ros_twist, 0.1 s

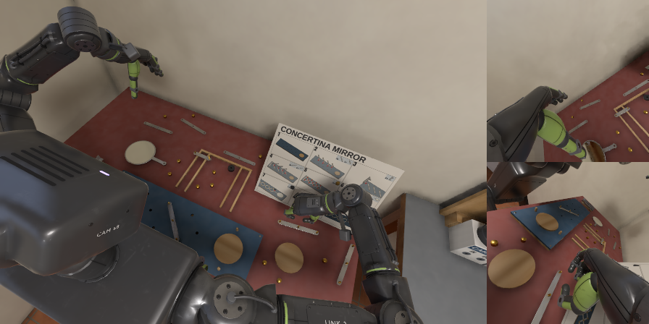R 379 -326 90, -3 1 -100, -19 98 1, 14, tips 17 27 106, 18 67 108, 6 44 74, -10 40 66, -22 39 60. L 457 251 384, 0 0 -100, -100 0 0, 96, tips 15 12 123, 21 -106 124, 4 -106 125, -13 -107 122, -28 -104 102. Base. Camera 48 -221 838, 52 18 -84, 41 -91 6

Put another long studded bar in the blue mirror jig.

right_twist: {linear: {x: -0.046, y: -0.231, z: -0.005}, angular: {x: -0.01, y: -0.03, z: -0.34}}
right_gripper: {position: 0.014}
right_thumb: {thumb_x: 0.000, thumb_y: 0.000, thumb_z: 0.000}
right_index: {index_x: 0.000, index_y: 0.000, index_z: 0.000}
right_middle: {middle_x: 0.000, middle_y: 0.000, middle_z: 0.000}
right_ring: {ring_x: 0.000, ring_y: 0.000, ring_z: 0.000}
right_little: {little_x: 0.000, little_y: 0.000, little_z: 0.000}
left_twist: {linear: {x: 0.001, y: -0.003, z: 0.000}, angular: {x: 0.00, y: 0.00, z: 0.00}}
left_gripper: {position: 0.096}
left_thumb: {thumb_x: 0.000, thumb_y: 0.000, thumb_z: 0.000}
left_index: {index_x: 0.000, index_y: 0.000, index_z: 0.000}
left_middle: {middle_x: 0.000, middle_y: 0.000, middle_z: 0.000}
left_ring: {ring_x: 0.000, ring_y: 0.000, ring_z: 0.000}
left_little: {little_x: 0.000, little_y: 0.000, little_z: 0.000}
cmd_vel: {linear: {x: 0.000, y: 0.000}, angular: {z: 0.00}}
